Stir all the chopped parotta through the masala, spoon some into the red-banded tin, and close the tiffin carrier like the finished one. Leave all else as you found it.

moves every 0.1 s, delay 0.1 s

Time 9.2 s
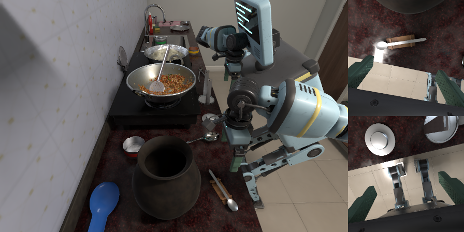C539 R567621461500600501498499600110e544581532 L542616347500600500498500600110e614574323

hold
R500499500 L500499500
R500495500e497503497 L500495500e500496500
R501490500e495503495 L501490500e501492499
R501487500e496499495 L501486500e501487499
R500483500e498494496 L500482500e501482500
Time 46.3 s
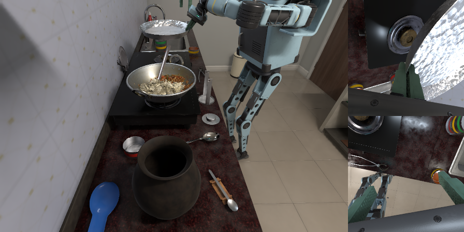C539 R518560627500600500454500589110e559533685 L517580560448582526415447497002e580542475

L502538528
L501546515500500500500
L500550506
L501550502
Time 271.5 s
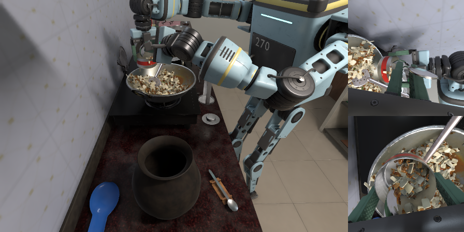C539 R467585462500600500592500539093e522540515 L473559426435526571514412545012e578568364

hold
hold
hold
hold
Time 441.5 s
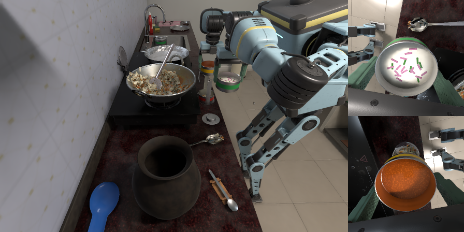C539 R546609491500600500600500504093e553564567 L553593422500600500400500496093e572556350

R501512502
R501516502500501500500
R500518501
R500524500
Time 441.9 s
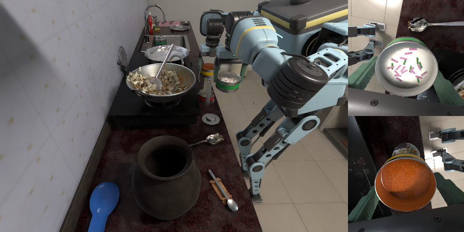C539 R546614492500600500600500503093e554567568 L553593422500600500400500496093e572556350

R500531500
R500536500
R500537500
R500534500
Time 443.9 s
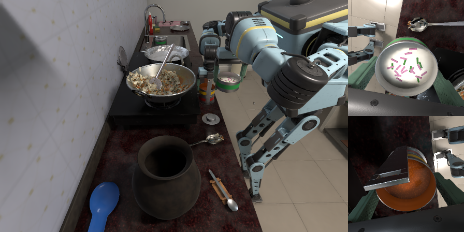C539 R546643492500600500600500503093e557582567 L553593422500600500400500496093e572556350

R500503500
hold
hold
hold
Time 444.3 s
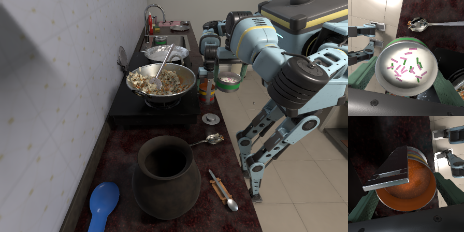C539 R546644492500600500600500503093e557582567 L553593422500600500400500496093e572556350

hold
hold
hold
hold
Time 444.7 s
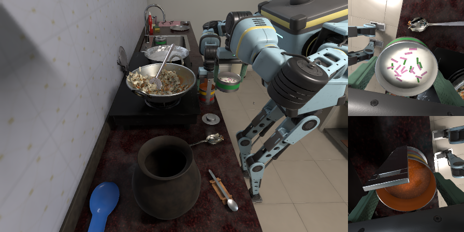C539 R546644492500600500600500503093e557582567 L553593422500600500400500496093e572556350

hold
R500501500500500500500
R500500500500500500517
hold
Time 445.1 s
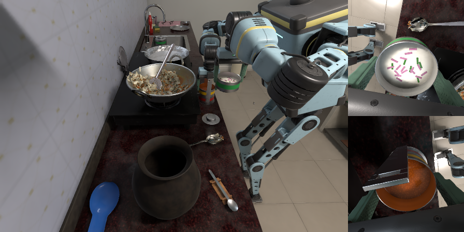C539 R546644492500600500600500503093e557582567 L553593422500600500400500496093e572556350

hold
hold
R500498500
R500491500
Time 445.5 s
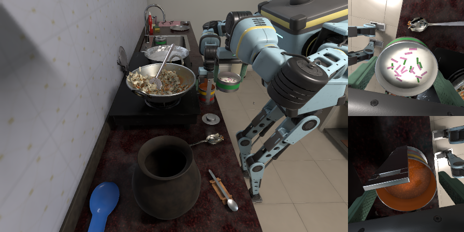C539 R546644492500600500600500503110e557582567 L553593422500600500400500496093e572556350

R500481500
R500468500
R500458501 L500499501
R500452503 L500500509
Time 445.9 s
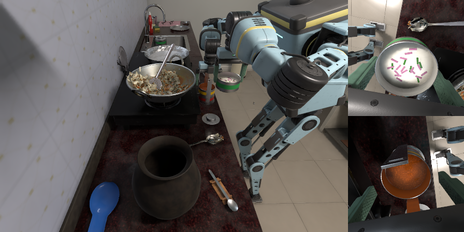C539 R546633492500600500600500503110e556578568 L553593422500600500400500496093e572556350

R501451507 L499502519
R502454516 L497504531
R502460526 L496505541
R503473538e520482533 L497506546
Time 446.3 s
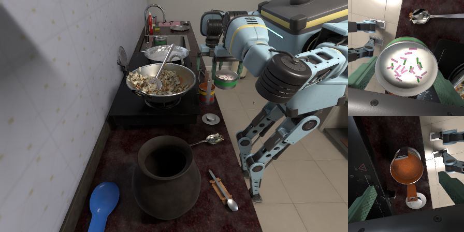C539 R547612497499600500600501503110e556567571 L552594432501600500400500496093e566556357

R504484547 L497505547
R505489551 L497505547
R505492551 L497506546
R505492551 L496506546
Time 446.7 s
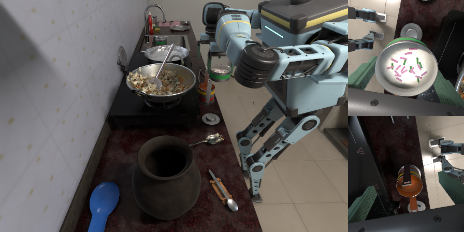C539 R548605517500600500600500503110e568562588 L550597453501600500400501496093e556556375

R505492551 L496505547
R505491551 L497505547
R505491550 L497505546500501501500
R504492548 L497507544
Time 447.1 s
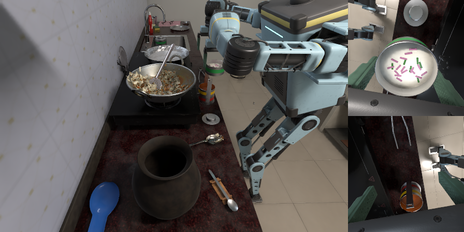C539 R550601539500600500600500503110e587561603 L548600473501600500400501496093e551557396

R504492544 L497508542
R503494534 L497511534
R502496522 L498515524
R501498510 L499516516
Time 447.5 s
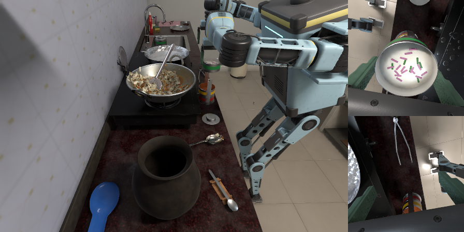C539 R552598557500600499600500503110e603559611 L547605490500600499400500497093e551558413

L500513511
L500507505
hold
hold
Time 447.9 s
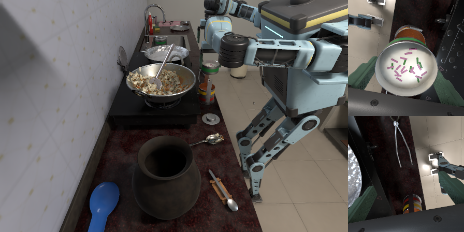C539 R552598558500600500600500503110e605559611 L547610494500600499400500497093e552561418

hold
hold
hold
hold
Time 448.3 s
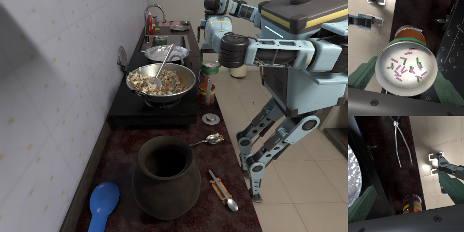C539 R552598558500600500600500503110e605559611 L547610494500600500400500497093e552561418

hold
hold
hold
hold
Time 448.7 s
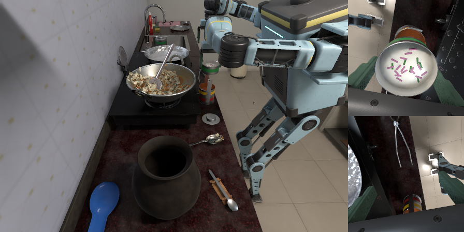C539 R552598558500600500600500503110e605559611 L547610494500600500400500497093e552561418

hold
hold
hold
hold
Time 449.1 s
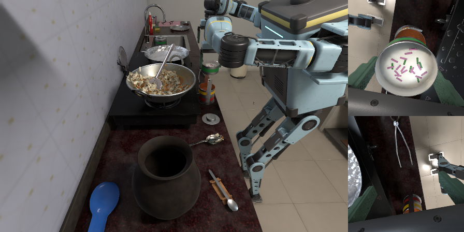C539 R552598558500600500600500503110e605559611 L547610494500600500400500497093e552561418

hold
hold
hold
hold
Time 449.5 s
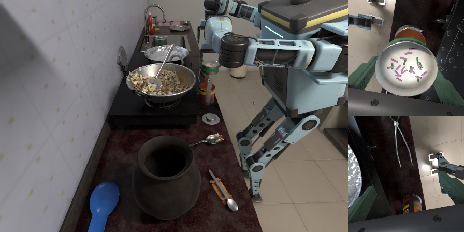C539 R552598558500600500600500503110e605559611 L547610494500600500400500497093e552561418

hold
hold
hold
hold
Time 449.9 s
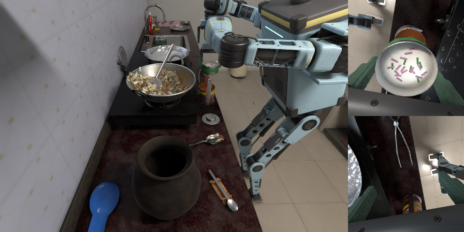C539 R552598558500600500600500503110e605559611 L547610494500600500400500497093e552561418

hold
hold
hold
hold
